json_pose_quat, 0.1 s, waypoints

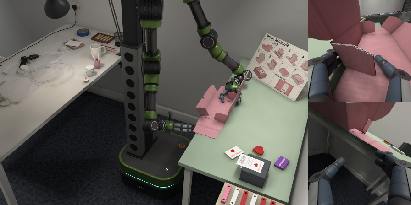R 308 -197 769, 89 44 -10, 43 -75 51, 72, tips 0 -45 146, 12 44 147, -12 44 147. L 466 92 820, 24 -95 -22, -96 -20 -17, 73, tips 0 45 146, 12 -44 147, -12 -45 147. Base. Camera 803 -1580 2052, -37 71 -60, 89 46 0
{"right": {"position": [0.308, -0.197, 0.769], "rotation": [0.026, 0.651, 0.356, 0.670], "gripper": 0.072, "thumb": [0.000, -0.045, 0.146], "index": [0.012, 0.044, 0.147], "middle": [-0.012, 0.044, 0.147]}, "left": {"position": [0.466, 0.092, 0.820], "rotation": [0.340, 0.569, -0.533, 0.525], "gripper": 0.073, "thumb": [0.000, 0.045, 0.146], "index": [0.012, -0.044, 0.147], "middle": [-0.012, -0.045, 0.147]}, "base": [0.000, 0.000, 0.000]}

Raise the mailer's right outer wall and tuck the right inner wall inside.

{"right": {"position": [0.319, -0.203, 0.757], "rotation": [0.016, 0.685, 0.290, 0.668], "thumb": [0.000, -0.044, 0.146], "index": [0.012, 0.045, 0.147], "middle": [-0.012, 0.045, 0.147]}, "left": {"position": [0.463, 0.090, 0.810], "rotation": [0.325, 0.568, -0.545, 0.525], "gripper": 0.082, "thumb": [0.000, 0.057, 0.145], "index": [0.012, -0.042, 0.146]}, "base": [0.001, 0.000, 0.000]}
